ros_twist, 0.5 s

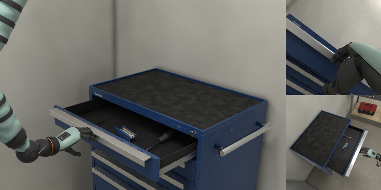R 137 15 34, 71 0 -70, 70 0 71, 56, tips 15 10 125, 24 82 125, 5 80 125, -14 83 121, -36 83 110. Base. Camera -573 -1013 691, 66 67 -35, 71 -70 1

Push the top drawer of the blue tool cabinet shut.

twist: {linear: {x: 0.187, y: -0.001, z: 0.001}, angular: {x: 0.00, y: 0.00, z: 0.00}}
gripper: {position: 0.060}
thumb: {thumb_x: 0.000, thumb_y: 0.000, thumb_z: 0.000}
index: {index_x: 0.000, index_y: 0.000, index_z: 0.000}
middle: {middle_x: 0.000, middle_y: 0.006, middle_z: 0.001}
ring: {ring_x: 0.000, ring_y: 0.000, ring_z: 0.000}
little: {little_x: 0.000, little_y: 0.000, little_z: 0.000}
cmd_vel: {linear: {x: 0.000, y: 0.000}, angular: {z: 0.000}}
